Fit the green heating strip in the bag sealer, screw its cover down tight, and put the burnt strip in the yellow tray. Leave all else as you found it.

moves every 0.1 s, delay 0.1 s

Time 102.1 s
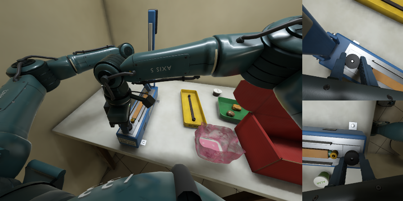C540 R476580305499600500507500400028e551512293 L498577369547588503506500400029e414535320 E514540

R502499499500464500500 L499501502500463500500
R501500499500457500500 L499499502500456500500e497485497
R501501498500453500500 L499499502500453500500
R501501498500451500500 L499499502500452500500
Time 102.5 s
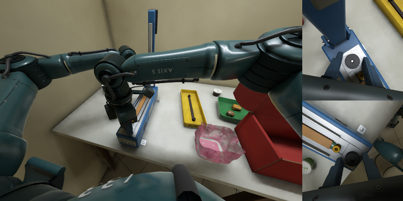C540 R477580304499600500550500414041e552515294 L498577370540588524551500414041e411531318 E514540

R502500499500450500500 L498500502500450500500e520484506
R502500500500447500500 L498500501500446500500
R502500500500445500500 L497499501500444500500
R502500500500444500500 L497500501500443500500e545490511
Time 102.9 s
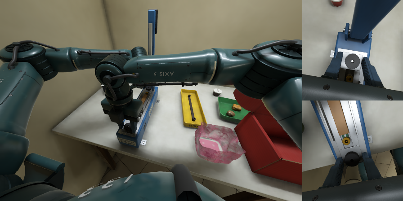C540 R478580304499600500598501479041e553519295 L497577370510588546598500479041e418525320 E514540

R502500500500444500494 L497500500501443500494
R502500500500443500500 L498499499501443500500
R502500501500447499500 L498500498500447500500e544500504
R501501502500457499500 L498500498500457500500
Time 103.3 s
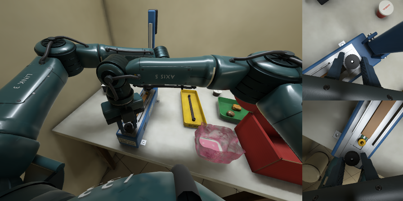C540 R478580304500600499587501549035e554524296 L496577370477588541587500549035e437523324 E514540

R500500501500474500488 L499500499501475500488
R499500500500501500500e501496499 L500501500500501500500
R500500500500526500500 L501500501500525500500
R499500499500544500500 L501501502500544500500
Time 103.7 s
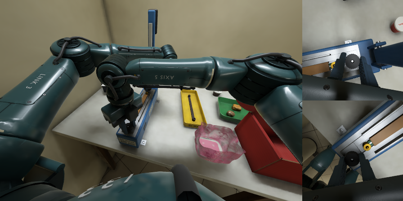C540 R478580304500600499568500573027e554525297 L495577370465588532568500574028e446523325 E514540

R499500499500553500500 L502501501499553500494e455498495
R498500500500556500500 L503501501499556500500
R498500500500556500500 L503501500499557500500
R498500501501557500500 L503501499499557500500e456509489
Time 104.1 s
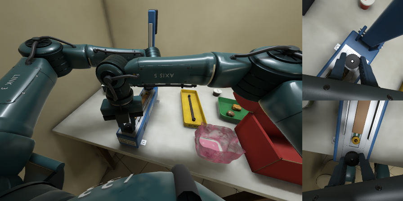C540 R478580304500600499600500507027e553522296 L496577371496588547600500507028e429523323 E514540

R498500501501556500500 L503502499499555500500
R498500501500553500500 L503502498499552500500
R499500501500550500500 L502502498499550500500
R499499502500548500500 L502502498500549500500e491513498
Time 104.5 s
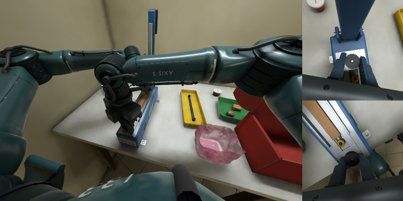C540 R477580304499600499581500441027e553518295 L497577370527588538581500442028e414528319 E514540

R499499502500547500500 L502502498500548500500
R499499502500543500500e497487495 L501502498500543500500
R500499501500537500510 L501502498500536500510
R500499501500517500508 L501502499500517500507
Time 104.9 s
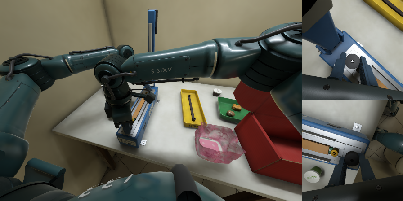C540 R477580305499600500520500402027e551514293 L498577369547588510521500402028e411533319 E514540

R500499500500491500514 L500501500500492501511
R500500499500471500500 L499499501500471501500e492488495
R501501498500459500500 L499499502500459500500
R501501498500454500500 L499500502500454500500
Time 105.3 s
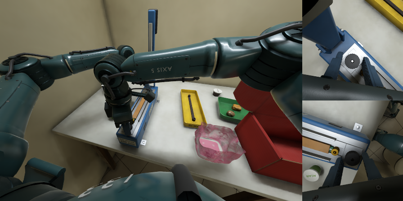C540 R477580305499600500537500407041e551514293 L498577370544588518537500407041e412533319 E514540

R501500499500453500500 L499500502500453500500
R502500499500453500500 L499499501500452500500
R502500499500450500500 L498500501500449500500e524483507
R502500499500446500500 L497500501500446500500
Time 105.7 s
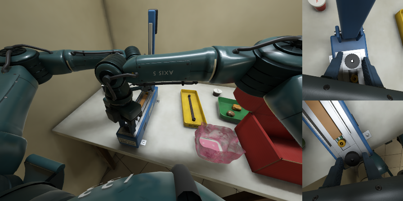C540 R477580304499600499587500451041e553518295 L497577370523588541587500452041e414527319 E514540

R502500500500444500500 L497499501500444500500
R502500500500444500494 L497500501500443500494e547491510
R502501501500444500500 L498500500501443500500
R502500501500444500500 L498499499501444500500
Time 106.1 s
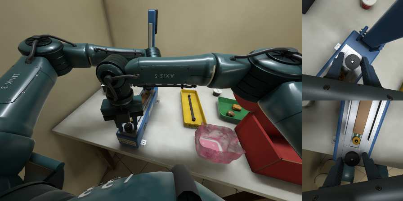C540 R478580304500600499596501529036e554522296 L496577370486588545595500530035e430522323 E514540

R501500501500451500500 L498500498500451500500
R501500501500463500488 L498500498500463500488e530501501
R500500500500488500500 L499500499500488500500
R500500500500514500500 L501500501501514500500
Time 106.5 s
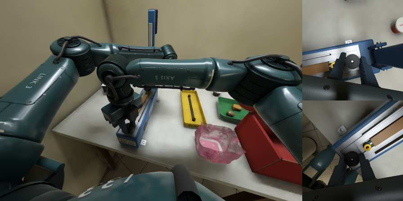C540 R478580304500600499561501580027e554526297 L495577370462588528560500580029e447522325 E514540

R500500499500536500500e500490498 L501500501500536500500
R499500499500549500500 L502500501500549500494
R499500499500555499500 L503501501499555500500
R498500500500557500500 L503501500499557500500e453504492
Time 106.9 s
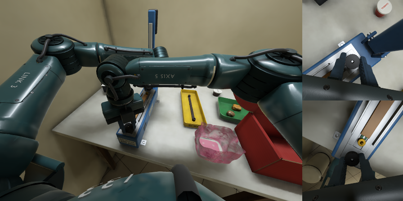C540 R478580304500600499593501537027e554523296 L496577370482588544593500537028e437521324 E514540

R498500500500557500500 L503501500499557500500
R498500501500557500500 L503501499499556500500
R498500501500554500500 L503501498499553500500
R499500501500550500500 L502501498499550500500e476512492
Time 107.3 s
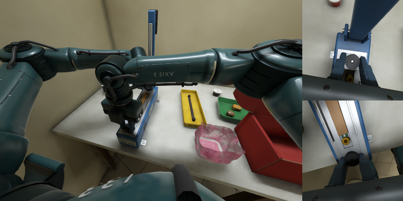C540 R477580304499600499590500457027e553519295 L497577370520588543591500458028e418525320 E514540

R499500501500548500500 L502501498499548500500
R499500501500547500500 L502501498500547500500
R499500502500546500500 L501501498500546500500
R499500501500540500500 L501501498500540500500e508519506
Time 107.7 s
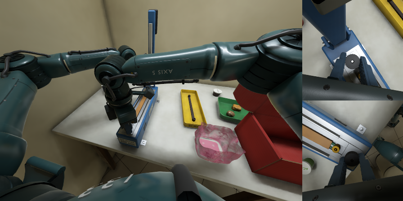C540 R477580304499600500542500409027e552516294 L498577370543588520543500410028e411531318 E514540

R499500501500531500510 L500501498500531500510
R500500500500507500508 L500501499500507500507
R500500499500482500511 L500501501501482501508
R501500499500464500500 L499500502501464501500
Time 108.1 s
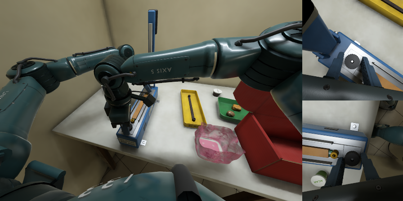C540 R477580305499600500516500401035e551513293 L498578369547588508517500401035e413536320 E514540

R501500499500455500500 L499499502500455500500
R501500499500451500500 L499499502500452500500e502484499
R502500499500451500500 L499500502500451500500
R502500499500450500500e502506502 L498500502500449500500
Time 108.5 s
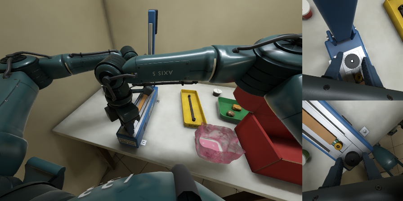C540 R477580304499600500572500431041e552517295 L497577370532588534572500431041e411531318 E514540

R502500499500447500500 L498500501500446500500
R502500499500444499500 L497500501501444500500e538487511
R502500500500443500500 L497500501501443500500
R502500501500443500494 L497499500501443500494
